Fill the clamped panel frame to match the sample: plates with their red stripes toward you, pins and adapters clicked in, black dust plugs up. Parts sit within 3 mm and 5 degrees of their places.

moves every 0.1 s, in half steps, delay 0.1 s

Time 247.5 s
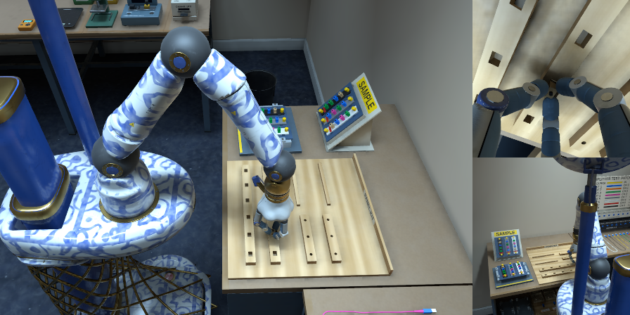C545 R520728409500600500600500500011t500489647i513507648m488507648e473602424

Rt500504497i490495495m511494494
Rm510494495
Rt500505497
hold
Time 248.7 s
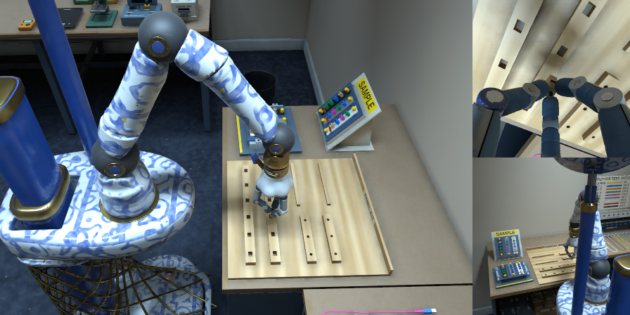C545 R520714419501600500600499501009t500489646i512506647m489506647e463596428

R498492607501500498500
R497498609501498498500
R495500609
R495500609
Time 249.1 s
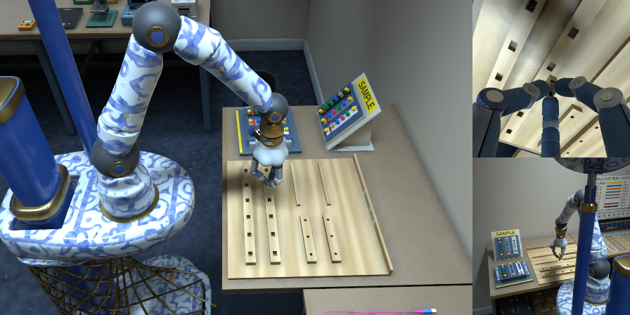C545 R519712443501600499600499501009t500489646i512506647m489506647e459594436

R495500609503498499500
R496500607
R496500607
R496500607501498498500
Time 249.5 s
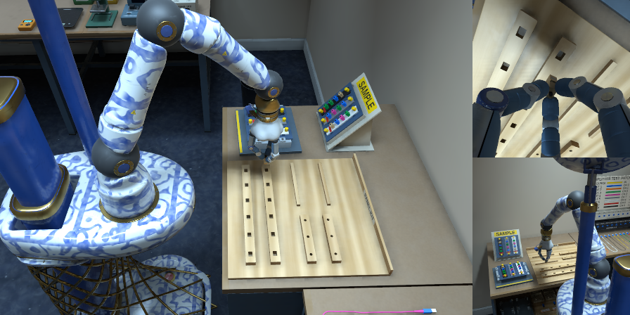C545 R518712470502600500600498502009t500489646i512506647m489506647e459597447

R494500606e499518551
R493500604e501520551
R495502598503498499500i492497496m510497495
R497504586
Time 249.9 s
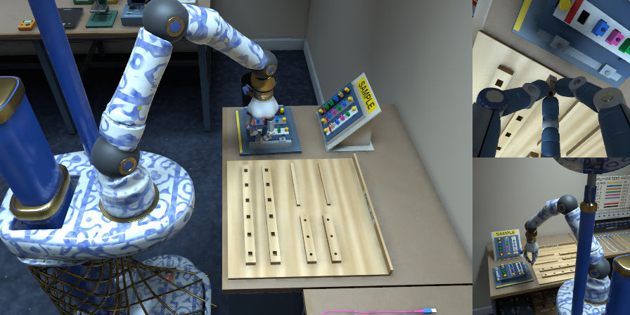C545 R517712490502600499600498503009t500489646i512506647m489506647e460601455

R497506573
R499514557501500498500
R499520540
R500522519
